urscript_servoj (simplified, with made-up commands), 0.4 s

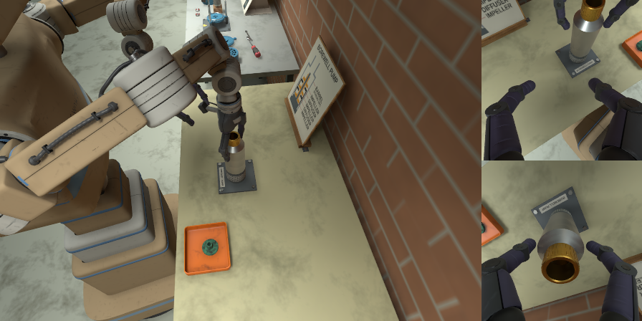R joints 117 -3 -120 73 -67 30 117, 457 -93 842, 1 -1 -100, 67 75 0, 72, tips 0 -45 145, 0 43 146. L joints 102 22 -90 132 -71 -29 -115, 389 44 878, 48 -43 -76, -67 -75 1, 76, tips 0 47 145, 0 -46 146. Torso joints 380. Base. Camera 330 -599 1443, 17 59 -79, 95 -31 -3
right: servoj([2.0371, -0.0470, -2.0960, 1.2674, -1.1698, 0.5215, 2.0451])
right: rq_move(109)
right: set_thumb([0.000, -0.045, 0.145])
right: set_index([0.000, 0.043, 0.146])
left: servoj([1.7791, 0.3815, -1.5682, 2.3031, -1.2457, -0.5136, -1.9991])
left: rq_move(101)
left: set_thumb([0.000, 0.047, 0.145])
left: set_index([0.000, -0.046, 0.146])
set_torso([0.380])
set_base([0.000, 0.000, 0.0000])

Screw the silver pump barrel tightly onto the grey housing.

right: servoj([2.1258, -0.0667, -2.2538, 1.3481, -0.9558, 0.6077, 1.3504])
right: rq_move(111)
right: set_thumb([0.000, -0.044, 0.145])
set_base([0.000, 0.000, -0.0003])
